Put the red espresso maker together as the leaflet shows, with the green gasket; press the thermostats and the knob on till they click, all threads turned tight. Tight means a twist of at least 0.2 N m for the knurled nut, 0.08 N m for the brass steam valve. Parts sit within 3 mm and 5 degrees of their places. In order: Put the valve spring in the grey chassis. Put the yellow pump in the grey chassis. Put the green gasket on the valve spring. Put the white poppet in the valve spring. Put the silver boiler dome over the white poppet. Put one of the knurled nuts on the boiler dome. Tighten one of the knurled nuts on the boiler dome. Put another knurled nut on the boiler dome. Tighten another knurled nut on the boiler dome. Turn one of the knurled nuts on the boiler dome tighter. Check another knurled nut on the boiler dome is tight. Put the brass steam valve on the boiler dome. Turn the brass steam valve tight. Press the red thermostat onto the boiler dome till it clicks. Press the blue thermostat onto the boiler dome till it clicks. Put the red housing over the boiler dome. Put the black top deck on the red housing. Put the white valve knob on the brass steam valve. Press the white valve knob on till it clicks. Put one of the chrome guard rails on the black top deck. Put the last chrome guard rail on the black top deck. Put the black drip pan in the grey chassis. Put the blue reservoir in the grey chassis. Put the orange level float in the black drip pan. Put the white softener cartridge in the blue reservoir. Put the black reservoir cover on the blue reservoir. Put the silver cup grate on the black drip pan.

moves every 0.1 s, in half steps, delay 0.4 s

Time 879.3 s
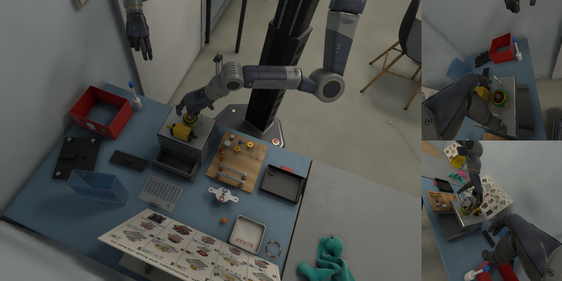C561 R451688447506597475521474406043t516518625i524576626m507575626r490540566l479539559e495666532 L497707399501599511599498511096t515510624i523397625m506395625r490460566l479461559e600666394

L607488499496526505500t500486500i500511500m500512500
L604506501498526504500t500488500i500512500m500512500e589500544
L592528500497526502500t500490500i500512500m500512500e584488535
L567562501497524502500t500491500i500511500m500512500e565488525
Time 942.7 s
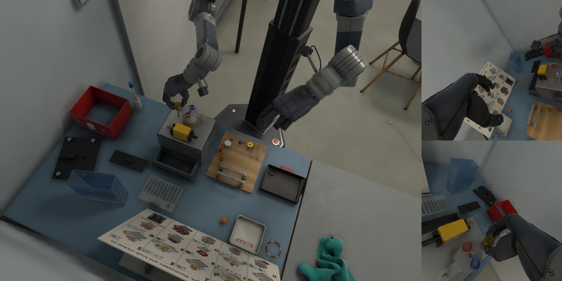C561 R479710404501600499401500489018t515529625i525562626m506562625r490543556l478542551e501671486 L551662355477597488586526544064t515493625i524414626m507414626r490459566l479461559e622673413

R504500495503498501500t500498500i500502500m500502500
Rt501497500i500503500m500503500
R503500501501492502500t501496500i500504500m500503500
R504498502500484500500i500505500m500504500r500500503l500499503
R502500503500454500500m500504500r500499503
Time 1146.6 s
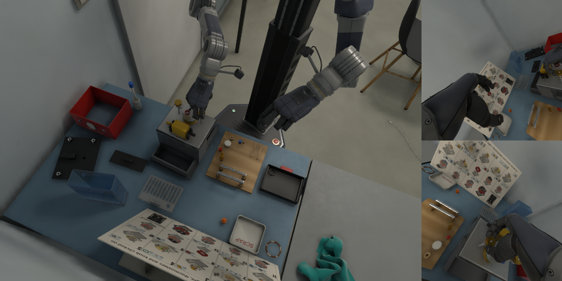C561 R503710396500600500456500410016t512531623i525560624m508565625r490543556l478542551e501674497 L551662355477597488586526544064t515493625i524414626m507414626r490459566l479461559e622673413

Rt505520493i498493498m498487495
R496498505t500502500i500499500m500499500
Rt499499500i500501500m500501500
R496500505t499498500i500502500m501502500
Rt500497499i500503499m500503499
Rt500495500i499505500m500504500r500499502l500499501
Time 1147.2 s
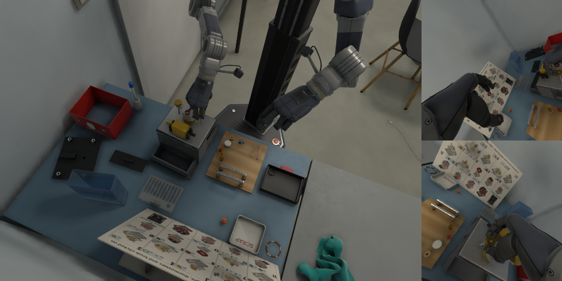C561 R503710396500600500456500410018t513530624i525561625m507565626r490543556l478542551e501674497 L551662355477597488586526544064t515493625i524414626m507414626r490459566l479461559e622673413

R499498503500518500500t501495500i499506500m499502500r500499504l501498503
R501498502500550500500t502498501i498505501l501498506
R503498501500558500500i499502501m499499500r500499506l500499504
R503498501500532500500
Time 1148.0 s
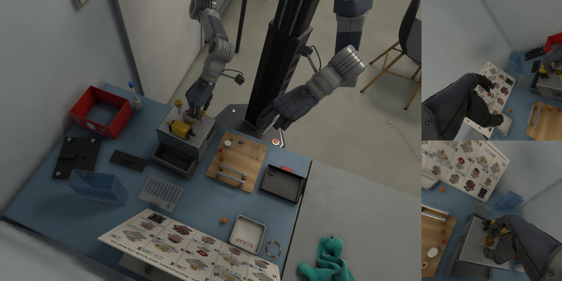C561 R502710396500600500430500429030t514524624i524569626m507569625r490541563l478540556e502673491 L551662355477597488586526544064t515493625i524414626m507414626r490459566l479461559e622673413

Rt501500500
hold
Rl501499501
R502492503
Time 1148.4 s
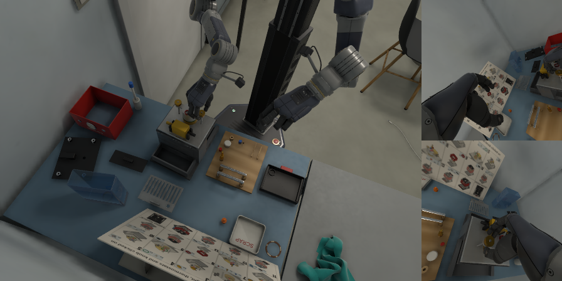C561 R502710396500600500429500429030t514525624i524569626m507569625r490541566l478540559e502673491 L551662355477597488586526544064t515493625i524414626m507414626r490459566l479461559e622673413

R502478503
R499468503
R499468503e485492490
R502476503
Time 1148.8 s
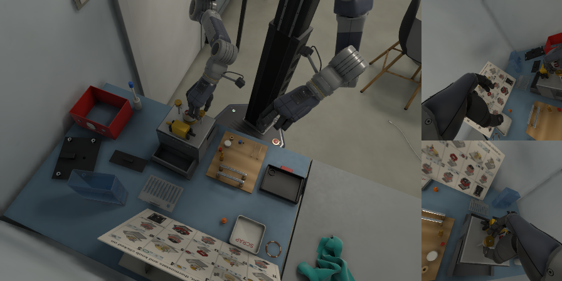C561 R502709396500600500429500429030t515524624i524569626m507569625r490540566l479539560e502673491 L551662355477597488586526544064t515493625i524414626m507414626r490459566l479461559e622673413

R499488503
hold
hold
hold
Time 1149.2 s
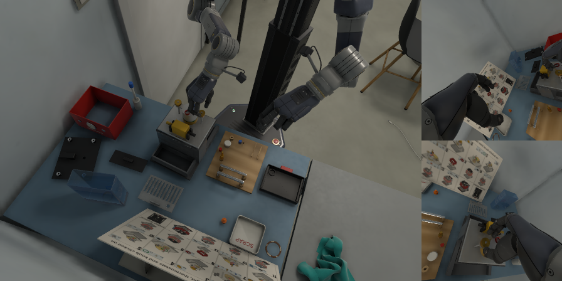C561 R502703396500600500429500429030t515524624i524569626m507569625r490540566l479539560e500672489 L551662355477597488586526544064t515493625i524414626m507414626r490459566l479461559e622673413

hold
hold
hold
R499498503
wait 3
R487480517498502501500 L485508513501502497500t500493500i500507500m500508500
R471462535496504505500 L467522523t500489500i500512500m500512500
R455454551494506506500 L453546531502502495500t500489500i500512500m500512500
R444452564494508506500 L443566537503504494500t500490500i500512500m500513500
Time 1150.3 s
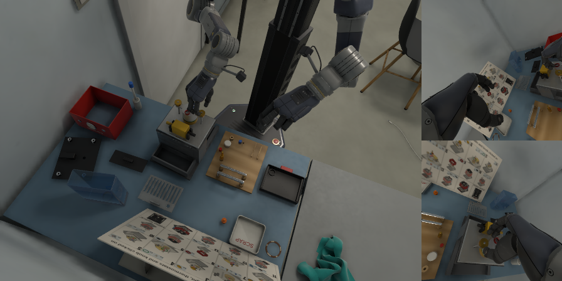C561 R501702396500600500429500429030t515524624i524569626m507569625r490540566l479539560e500672489 L551663355477597488586526544064t515493625i524414626m507414626r490459566l479461559e622673413

R437452568494508506500 L439574539503506494500t500490500i500506500m500506500
R437452568495508507500e528512546 L441574538502504492500t500492500i500506500m500506500
R439452567495508507500e532510540 L443576537502504492500t500497499i500504499m500504499
R439454567495508507500e537510532 L446578535503504494500t501488497i499510498m499509497r500500498l500499498
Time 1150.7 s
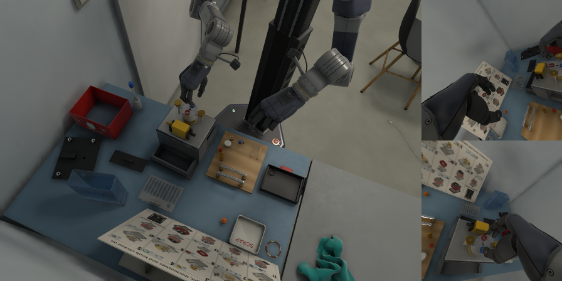C561 R491692407496600495426494433030t515524624i524569626m507569625r490540566l479539560e503675498 L540675362481598491588521542036t515480625i524429626m507429626r490459566l479461559e617676419

R439454567495508507500e534508524 L457586529503504494500t500495499i500503499m500503499r500501500l500499500
R439452567494508510500e528504516 L466592521503504494500t501487497i499505499m500505498r500500498l500499499
R438452565494508510500e519502512 L478596515502504495500t499505501i501496501m500496501r500500501l500500501
R441454566495508507500 L487598510502506495500m500496501
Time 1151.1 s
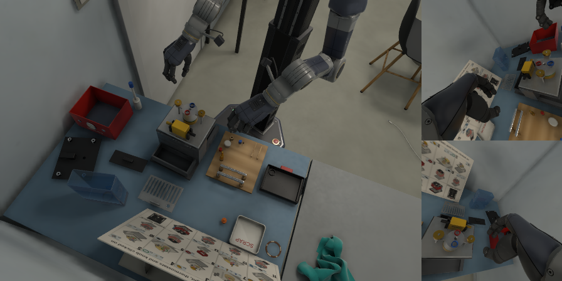C561 R476681422490599491422487438030t515524624i524569626m507569625r490540566l479539560e512677507 L527692369487599494591514540018t515470623i523437624m506437624r490460565l478461558e612678426

R439452567495508507500 L492600507502504495500
R442454563495508507500 L495600503502502495500m500498501
R453462552497508506500 L499594503
R468474537498504505500 L503580501
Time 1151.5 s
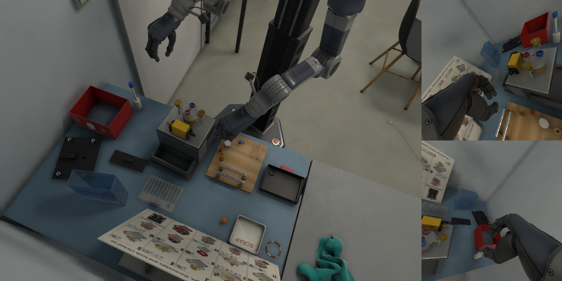C561 R464672435484598488420480443030t515524624i524569626m507569625r490540566l479539560e517678510 L523712372491600496592509537020t515470623i524435625m506435624r490460565l478460559e610678430

R484486521499502503500 L503556501
L503530501
L503512501
hold
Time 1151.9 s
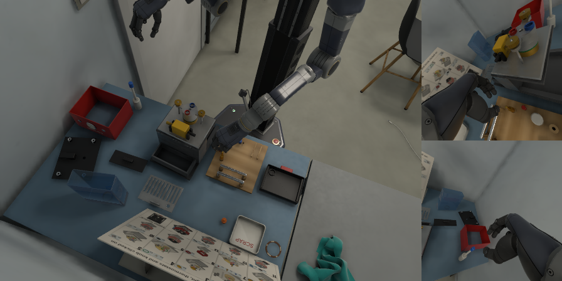C561 R452664446479597486419475448030t515524624i524569626m507569625r490540566l479539560e514677511 L522733373494600498593506536025t514473624i524434625m506433625r490460566l478461559e610678430

hold
hold
hold
R501498502
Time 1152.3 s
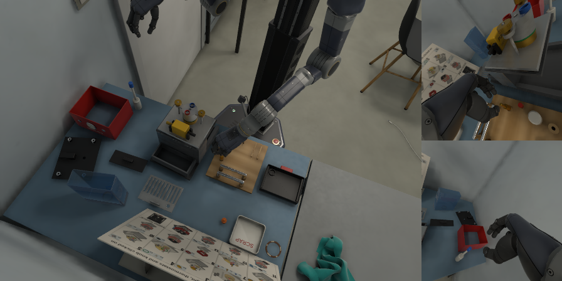C561 R452663446478597486418474448030t515524624i524569626m507569625r490540566l479539560e514677511 L522737373494600497593507536025t514473624i524434625m506433625r490460566l478461559e610678430

hold
L503500498
Le507498489
hold
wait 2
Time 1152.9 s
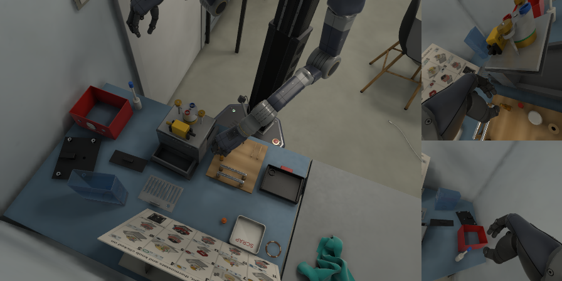C561 R452663446479597486418474448030t515524624i524569626m507569625r490540566l479539560e514677511 L523737372494600497593507536025t514473624i524434625m506433625r490460566l478461559e610678430

L504516507
L506536510501498502500
L505552509
L502560503500498500500
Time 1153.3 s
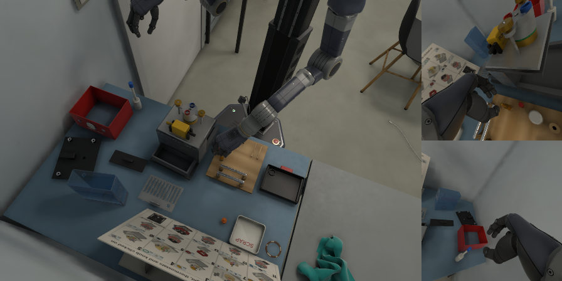C561 R452663446478597486418474448030t515524624i524569626m507569625r490540566l479539560e514677511 L523738372494600497593507536025t514473624i524434625m506433625r490460566l478461559e611678429

L503552501
L503536501
L501518502
L501504502
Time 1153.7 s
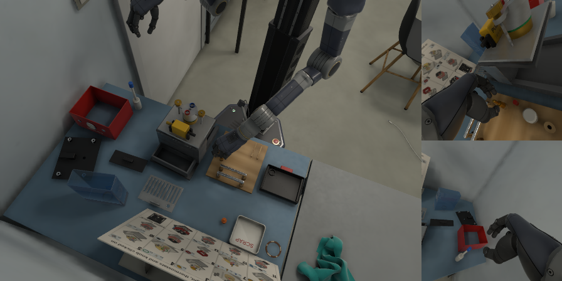C561 R452663447478597486418474448030t515524624i524569626m507569625r490540566l479539560e514677511 L523748374493600498592507537025t514473624i524434625m506433625r490460566l478461559e611678427

hold
hold
hold
hold
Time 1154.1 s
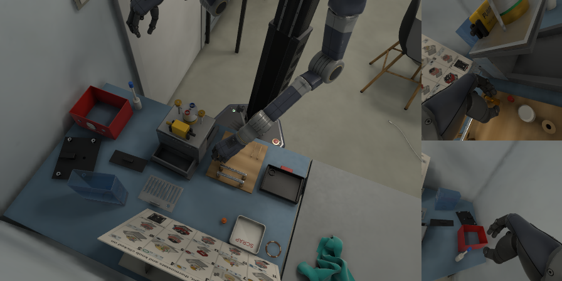C561 R452663446478597486418474448030t515524624i524569626m507569625r490540566l479539560e514677511 L523753373493600498592507538025t514473624i524434625m506433625r490460566l478461559e611678424

Lt501496500i500504500m500505500
hold
Li500505500m500505500
Lt500497501i500505500m500505500
Li500505500m500505500
Lt500497500i499505500m500505500
